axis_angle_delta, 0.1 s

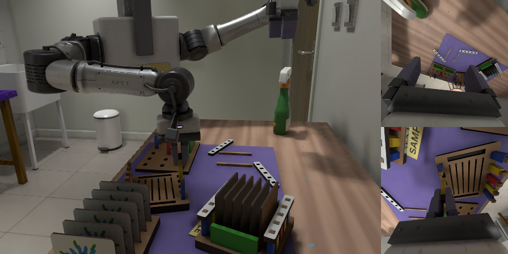R 611 -76 116, 0 0 -100, -31 -95 0, 9. L 450 340 378, 0 0 -100, 95 -31 0, 94. Base. Camera 1218 -311 413, -87 38 -32, 41 91 -3

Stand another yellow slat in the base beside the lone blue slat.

right position: 0.2 0.0 -2.6; rotation: 0.00 0.00 1.00 1.0; gripper: 0.0
left position: 0.0 0.0 0.0
base: 0.0 0.0 0.0
